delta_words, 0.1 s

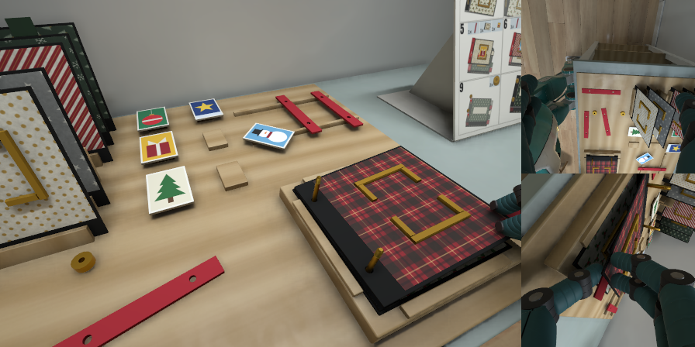R 237 187 139, -80 47 37, -52 -85 -4, 5, tips 0 -12 145, 12 11 146, -12 9 146. L -385 -108 -44, 0 100 1, -38 -1 93, 126, tips 0 75 145, 12 -74 147, -12 -74 147. Base. Head -22 42. Camera 246, 0 67 74, 100 0 0

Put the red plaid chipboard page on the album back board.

R right 23 up 1 tipaway 0 close 1t500500500i500500500m500500500 L near 1 B500500500 E500500
